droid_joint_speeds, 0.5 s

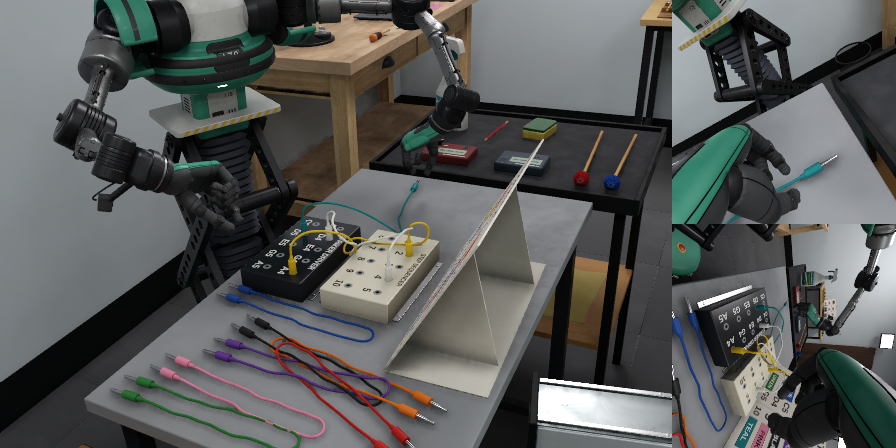R joints 58 36 -25 55 98 -95 -137, 601 -259 1016, 56 44 -71, -61 79 0, 8, tips 15 30 124, 16 63 125, 6 44 74, -10 40 66, -21 39 60. L joints 92 56 -117 81 123 -87 -126, 383 329 868, -6 9 -99, 80 60 0, 8, tips 15 -30 125, 15 -64 126, 6 -43 72, -10 -40 65, -22 -40 59. Torso joints 313. Base. Camera 1606 -675 1550, -76 47 -46, 55 83 -7

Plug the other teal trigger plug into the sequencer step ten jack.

[0.00, 0.00, 0.00, 0.01, 0.00, 0.00, 0.00, 0.92, 0.000, 0.000, 0.000, 0.000, 0.000, 0.000, 0.000, 0.000, 0.000, 0.000, 0.000, 0.000, 0.000, 0.000, 0.000, -0.04, 0.02, -0.01, -0.01, 0.02, 0.07, -0.09, 0.92, 0.000, 0.000, 0.000, 0.000, 0.000, 0.000, 0.001, -0.002, 0.003, 0.000, 0.000, 0.000, 0.000, 0.002, 0.001, 0.000, 0.000, 0.000, 0.000]
